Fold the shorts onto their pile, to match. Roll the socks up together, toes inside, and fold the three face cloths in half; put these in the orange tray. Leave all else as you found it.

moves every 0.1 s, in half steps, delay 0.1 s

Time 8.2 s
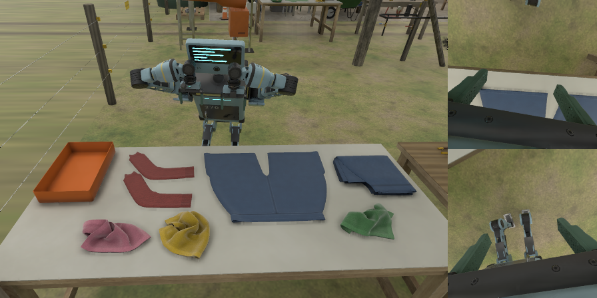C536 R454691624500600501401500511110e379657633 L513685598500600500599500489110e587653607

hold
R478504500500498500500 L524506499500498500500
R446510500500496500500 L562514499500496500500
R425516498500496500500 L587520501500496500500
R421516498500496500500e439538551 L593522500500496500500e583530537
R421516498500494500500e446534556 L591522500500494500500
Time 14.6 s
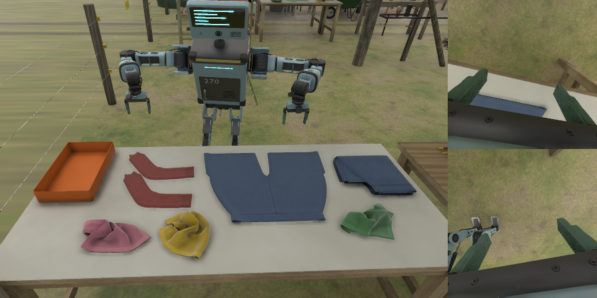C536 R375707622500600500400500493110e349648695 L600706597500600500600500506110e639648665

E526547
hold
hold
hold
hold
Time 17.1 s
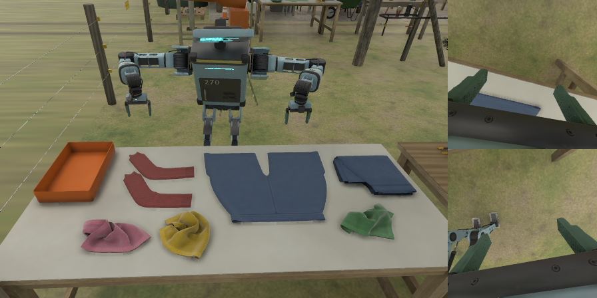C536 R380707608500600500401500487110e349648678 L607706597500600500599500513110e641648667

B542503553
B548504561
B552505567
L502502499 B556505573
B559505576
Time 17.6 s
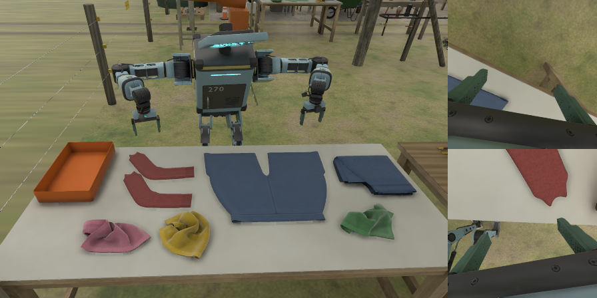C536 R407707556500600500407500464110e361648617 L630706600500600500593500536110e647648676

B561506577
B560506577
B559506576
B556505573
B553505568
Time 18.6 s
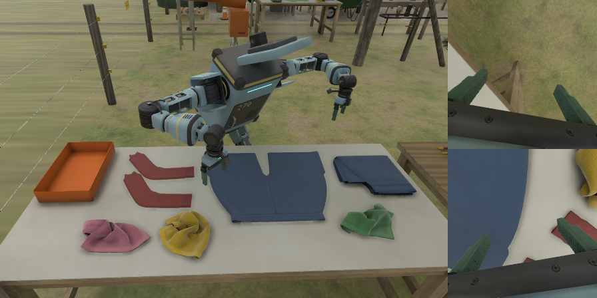C536 R497707477499600501435500424110e427648510 L673706621500600500566500576110e652648696

B511500514
hold
hold
hold
R500500500
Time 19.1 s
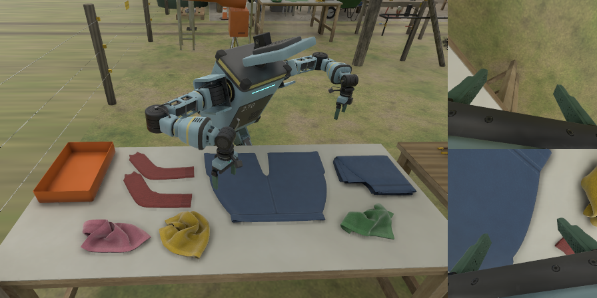C536 R502707475500600501437500422110e431648505 L675706623500600500564500577110e652648697

hold
hold
hold
E500499
E491485
E475459
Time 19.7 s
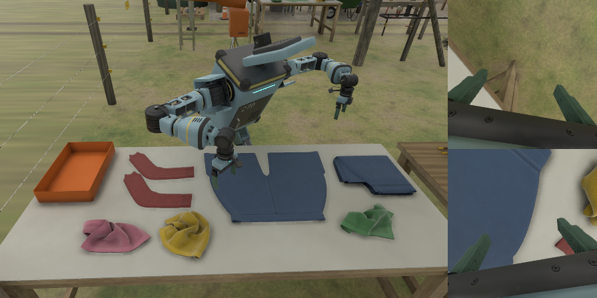C536 R502707475500600501437500422110e431648505 L675706623500600500564500577110e652648697

E457431
E447417
E451423
E467449
hold
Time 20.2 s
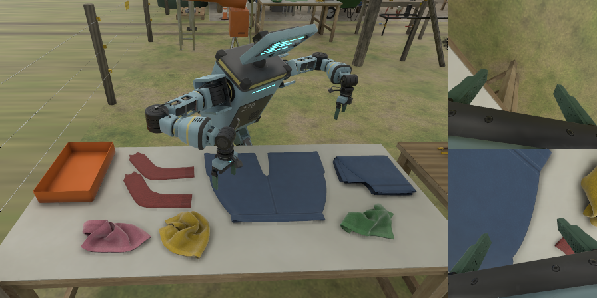C536 R502707475500600501437500422110e431648505 L675706623500600500564500577110e652648697

hold
hold
hold
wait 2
R541508490497510498494 L479508470500510500494
R584514479492520497488 L456516441500520500488
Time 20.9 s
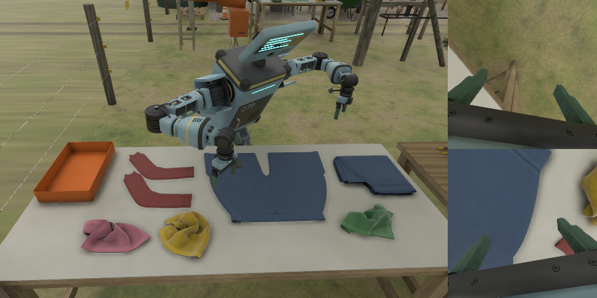C536 R503707474500600500436500423109e434647503 L674706622500600500564500577110e653647695

R600518473491524496500 L450518429500524500500
R600518473489524495494 L450518429500524500494
R598516477490524493500 L449516431500524500500
R598516477490524493494e588484460 L449516431500524500494e528472424
R596516476489524495500 L449518431499524502500e524470421
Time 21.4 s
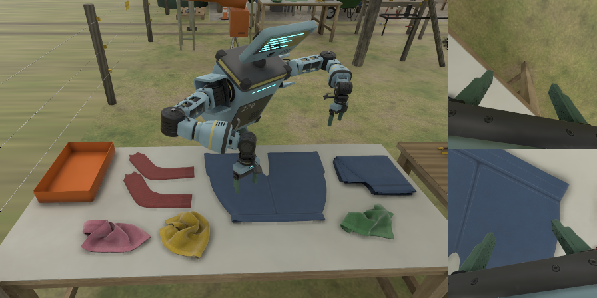C536 R530712468503600491420497440086e457643490 L660711603500600500580500560086e662640677

R597516474489524495494 L449518431499524502494
R598518477492524494500 L449518431500524500500
R598516477490524493494 L449518431498524499494
R597516474489524495500 L450518429497524500500
R596516476489524495494 L451516431499524502494
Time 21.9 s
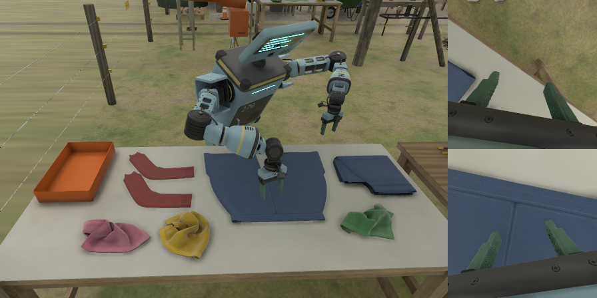C536 R554716462504598482409496458074e478643484 L647716586500600500591500542074e665637657

R596516476489524495500 L450516432500524500500
R595516474491524496494 L449518431500524500494e490496407
R595516474491524496500 L449518431500524500500
R596516476489524495494 L450518432500524500494
R595520477489522495500 L451520435500524500500
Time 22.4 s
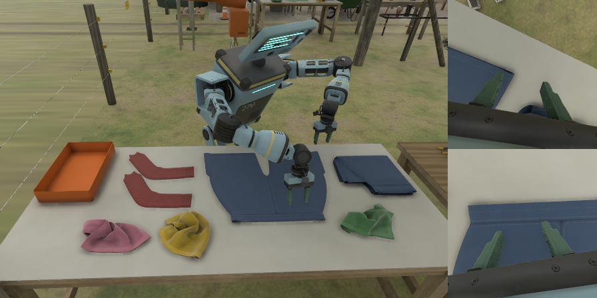C536 R581720455503596472402497480062e506646486 L633720567500600500598500520062e664637632

R591514476490520493500 L452514436497522500500
R553508484493514495500 L471508462499514502500
R516502494 L490502486
hold
L499500502498500499500
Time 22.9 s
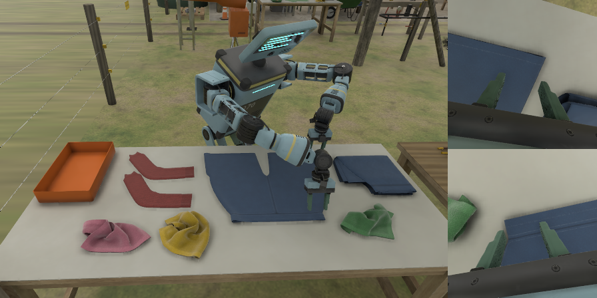C536 R599724451502594466400500495056e527652493 L623724554499600500600501505056e660640617

hold
hold
R500516500 L502516501e497502493
R500532500 L498534503
R500540500 L496540502
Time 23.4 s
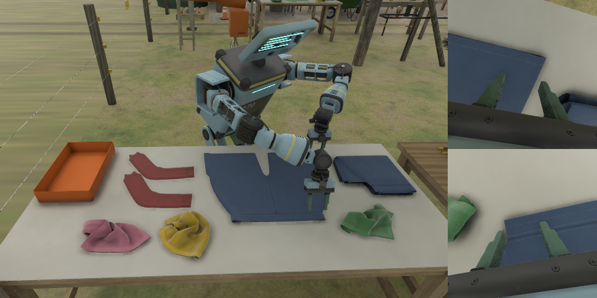C536 R599725451502594466400500495056e527653493 L623725555500600500600500505056e660640616

R501534498 L498536503
R500524500 L498524503
hold
hold
hold
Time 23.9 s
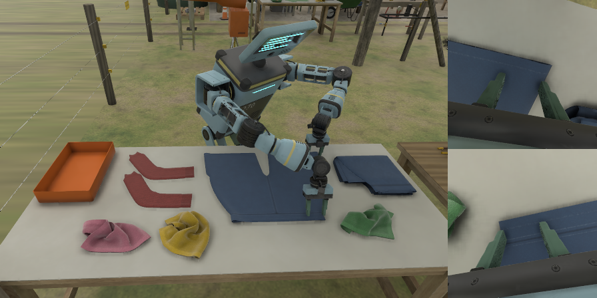C536 R599732451502594466400500495056e528657494 L623733555500600500600500505056e659644615

R500506500 L500506500
R500512500 L500510500
L500508500
R500504500
hold
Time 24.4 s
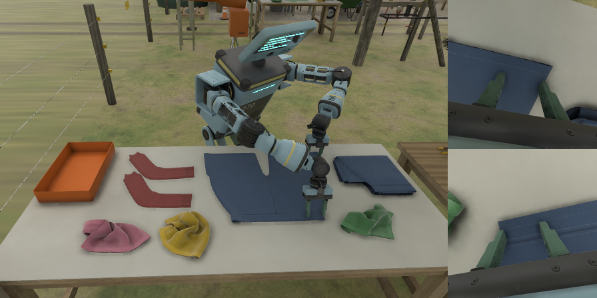C536 R599734451502594465400500495056e528658494 L622734555500600500600500505056e659645615

hold
R500508500 L500510500
R500512500 L500514500
R500514500
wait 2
R500508500 L500510500
R500506500502500501493 L500506500501500498494
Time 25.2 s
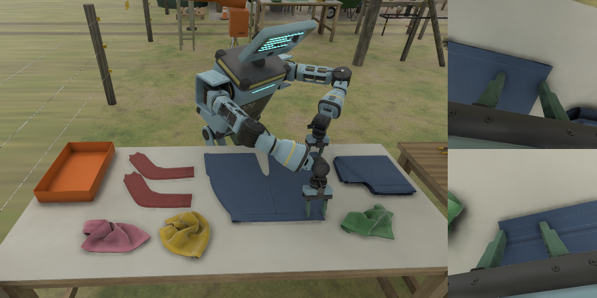C536 R599734451502594465400500495056e529658495 L622734555499600499600501505056e659645615

R497506500 L497506500
R494504501501500498492 L497506500501500498493
R491506499 L496506499
R492506497500500500495 L496506499501500498494
R491506499 L493506500
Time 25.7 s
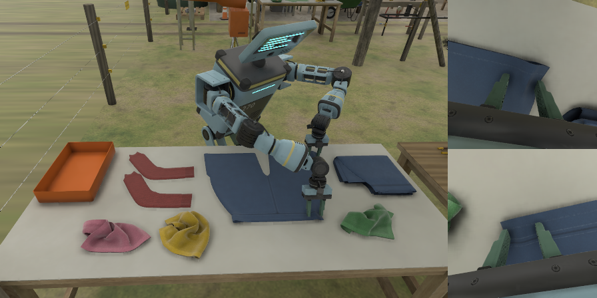C536 R598734451502594466400500495043e527658494 L622734555499600500600501505043e659645615

R491506499500500500493 L493506500501500498494
R490506497 L492506501
R491506496502500501494 L493506500500500500494
R491506496 L493506500
R492506497500500500494 L493506500500500500494
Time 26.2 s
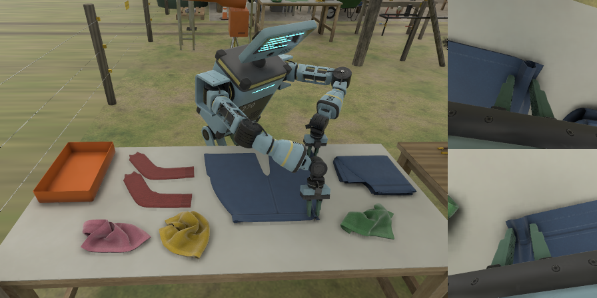C536 R596734451502594466400500495025e525657493 L620734555500600500600500505025e659645613

R490506497 L492506501
R490506497500500500494 L493506500501500498494
R490506497 L493506500
R491506496 L494506501
hold
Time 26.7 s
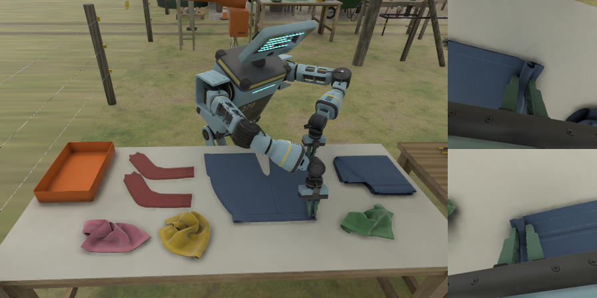C536 R594734451503594466400501495013e523657492 L618734555500600500600500505014e658645612

hold
R495506497499502502493 L497506500502500501493
R495506497499502502493 L497506500502500501493
L499506502500500500495
L499506502500500500495
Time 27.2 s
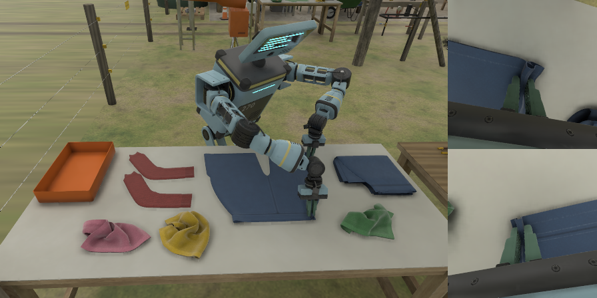C536 R594733451502594466400501495009e523657491 L617734555500600500600500505011e658645612

L502506501502500501495
hold
L502506501501500498500
hold
hold
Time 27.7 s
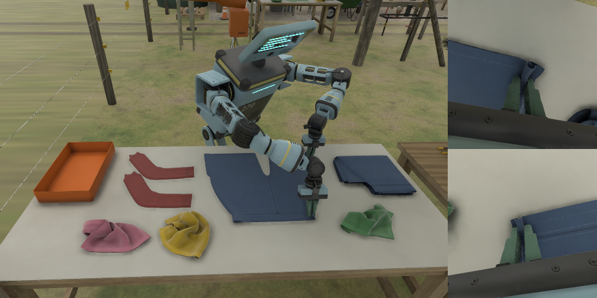C536 R594733451502594466400501495009e523657491 L617734555500600500600500505009e658645612

R494492498499500502500 L496482502
R492476497496500502500e492476494 L492456501
R491466496494500501500 L491442499e498462503
R493464500496500499500 L490442500e496462502
R491466499496500499500 L484442498e496464502
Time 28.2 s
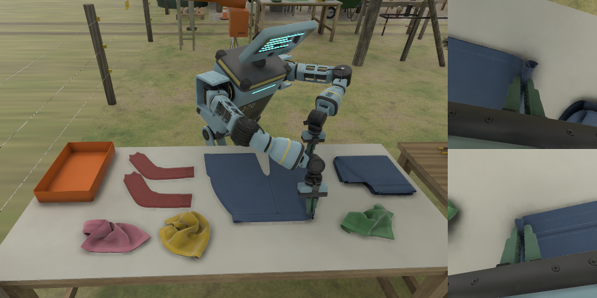C536 R593729451502593464400500495008e521653490 L616726555500600500600500505008e658640613

R488470499 L481444499
R487468498497500500500 L478442499
R486470500497500500500 L476444500
R487470498497500500500 L477444498
R488472499497500500500 L477446498
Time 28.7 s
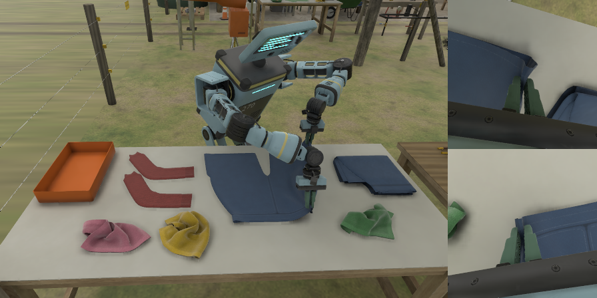C536 R589719450502592460400500495008e515646488 L610708555500600500600500505008e656630613

R486472500496500499500 L471450499
R481476499 L468456499e484470488
R480478498497500500500 L467460498e484470488
R481478499497500500500 L465458497e484472488
R481478499496500499500 L467458498
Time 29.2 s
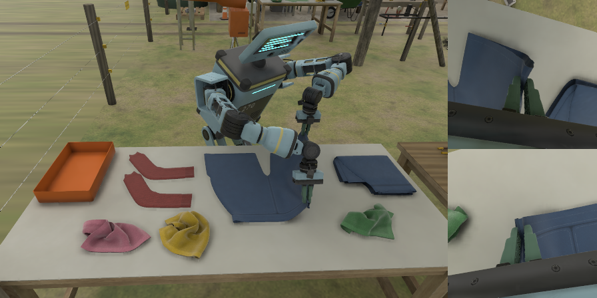C536 R585712450502591458400500495008e509642486 L602695554500600500600500505008e652622610

R481480499 L465460497
R478482499497500500500 L459462495
R476484500496500499500 L452464498
R474486499496500499500 L450464498
R475488497496500499500 L452466498
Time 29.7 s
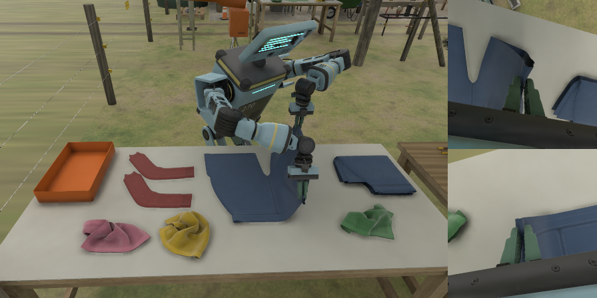C536 R579707450503589454400500495008e502639485 L590685554501600500600499505008e646616605

R484494498497500500500 L471480499
L491494499
hold
hold
hold
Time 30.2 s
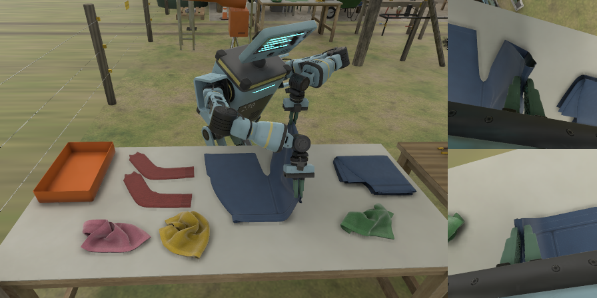C536 R576706450502588453400500495008e500638485 L585681553500600500600500505008e644614603

hold
hold
hold
hold
hold
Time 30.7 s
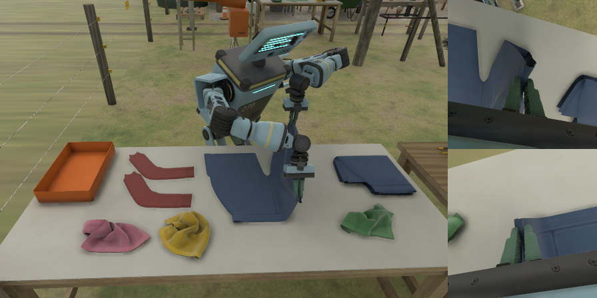C536 R576706450502588453400500495008e500638485 L585681553500600500600500505008e644614603

hold
hold
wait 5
B497497500
B492491500
B487483500
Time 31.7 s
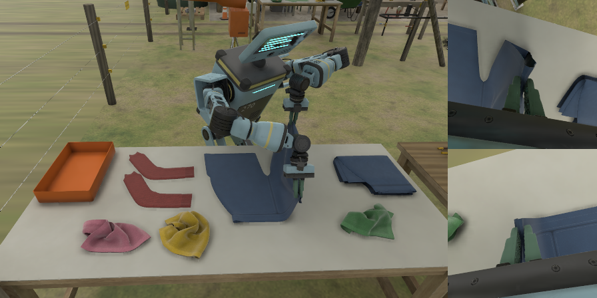C536 R575706450502588453400500495008e499638485 L585681553500600500600500505008e643614603

B482477500
B477472500
B474469500
B474467500
B475469500
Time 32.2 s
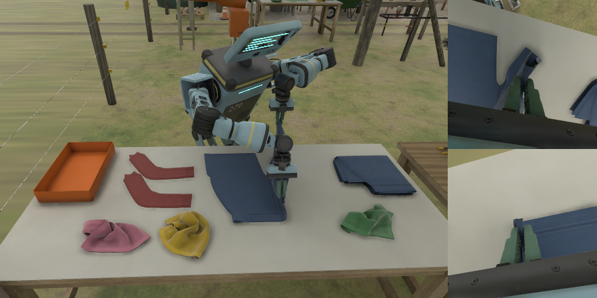C536 R556706449502588453400500495008e483638485 L566681553500600500600500505008e626614603

B477472500
B481476500
L503500502499500502500 B486482500
B492490500
hold
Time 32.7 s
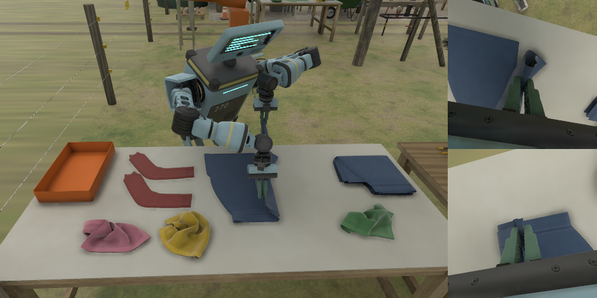C536 R538706449503588453400500495008e463638484 L548681552500600500600500505008e607614602

L504500501
hold
hold
hold
hold
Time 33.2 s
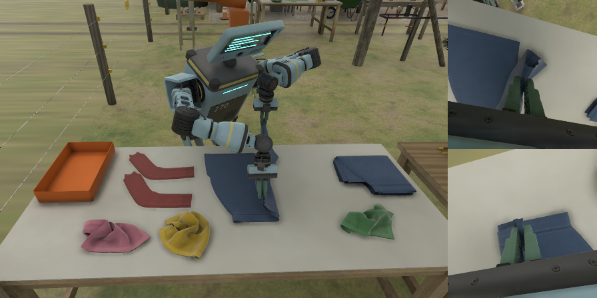C536 R539706449502588453400500495008e463638484 L549681552500600500600500505008e607614602

hold
hold
hold
hold
hold
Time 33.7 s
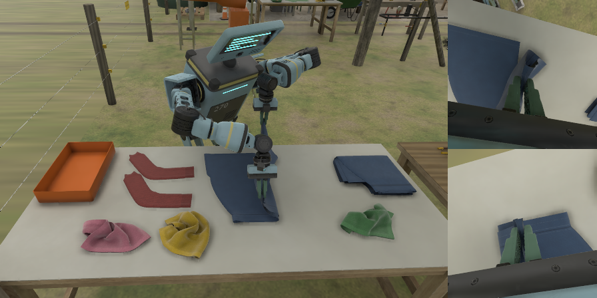C536 R539706449502588453400500495008e463638484 L549681552500600500600500505008e607614602

hold
hold
hold
R502500501 L503500500
R503500500 L504500501 B499498501
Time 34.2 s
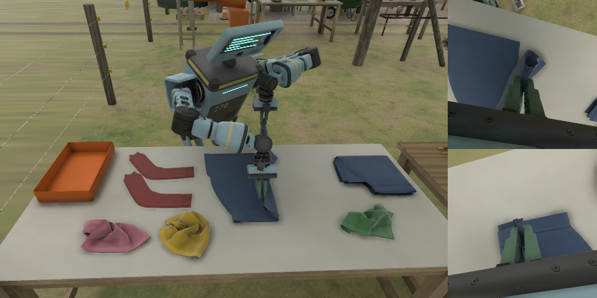C536 R539706449502588453400500495008e463638484 L549681552500600500600500505008e607614602

R506500499 L506500499 B498497501
R506500499 L506500499 B497497501
R506500499 L507500500 B497496501
R509498501 L512498501500502500500 B496495502
R510500500500502500500 L513498499 B496494502
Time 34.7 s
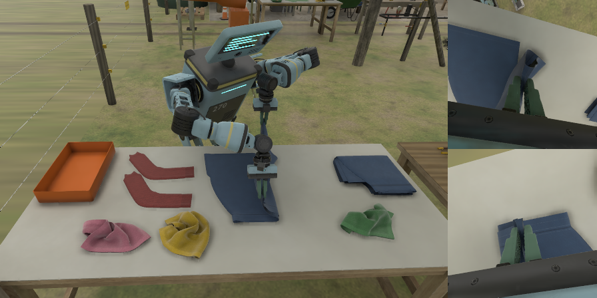C536 R539706449503588453400500494008e463638484 L549681552500600500600500505008e606615603

R510500500 L513500499 B495493502
R511500498 L516500499 B494492503
R513500499 L518500499 B494492503
R516498499500502500500 L520500500500502500500 B494492503
R516500499 L523500499 B493491503
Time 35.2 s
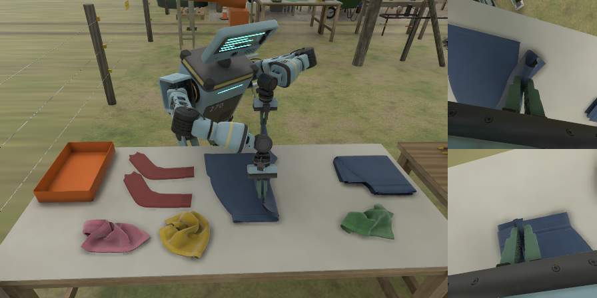C536 R539706449503588453400500495008e463639484 L549681552500600500600500505008e604616606

R516500499 L523500499 B492490503
R516500499500502500500 L520500500500502500500 B492489504
R517500498 L521500498 B492489504
R518500499 L526500499 B491488504
R521500499498502499500 L528500499500502500500 B491488504
